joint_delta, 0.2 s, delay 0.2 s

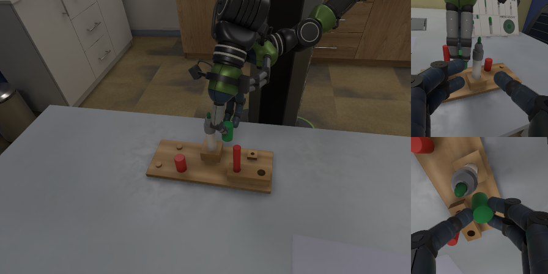R joints -30 18 72 -26 -58 -137, 579 19 121, 0 0 -100, -100 9 0, 14, tips 0 -15 144, 12 18 147, -12 15 147. L joints -34 -21 85 136 -24 -45, 448 3 149, 97 -18 -16, -18 -98 0, 34, tips 0 26 145, 12 -25 147, -12 -25 147. Torso joints 737. Base. Camera 978 182 520, -62 -34 -71, -41 91 -8

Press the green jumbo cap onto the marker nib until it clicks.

R531501652557356398487t500530483i500472487m500473487 L500500500500501501499t500500500i500500500m500500500 B500500500
